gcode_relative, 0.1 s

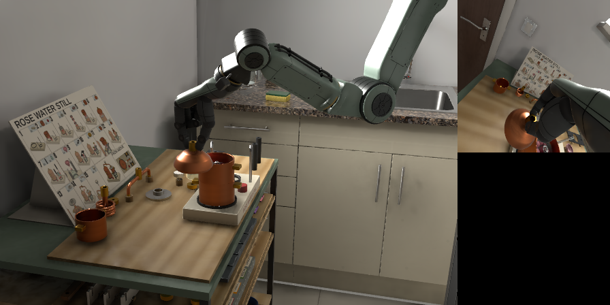R 600 275 1097, 6 -1 -100, 96 -27 6, 3, tips 19 40 148, 21 71 150, 8 54 76, -14 51 67. Base. Camera 222 1445 1504, 23 -91 -33, -97 -24 1

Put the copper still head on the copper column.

G91 G1 X-4.9 Y-19.1 Z9.5 A0.0 B0.0 C0.0 S0.0
